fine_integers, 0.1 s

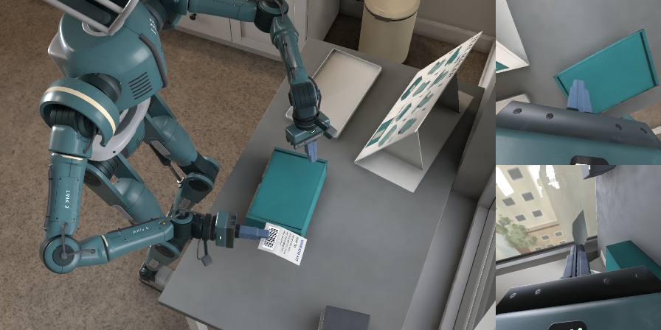R 511 -244 936, 97 23 -10, -10 -2 -99, 0. L 553 25 928, 19 -16 -97, -65 -76 0, 0. Base. Camera 793 -904 2322, -24 51 -83, 94 35 -5
51092,-24389,93594,-13884,11032,-9955,20,55319,2533,92791,28447,-10437,3604,0,0,0,0

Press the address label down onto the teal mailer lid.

49368,-18989,93402,-13913,11131,-10008,48,55306,2537,92746,28445,-10436,3603,92,-5,-1,0
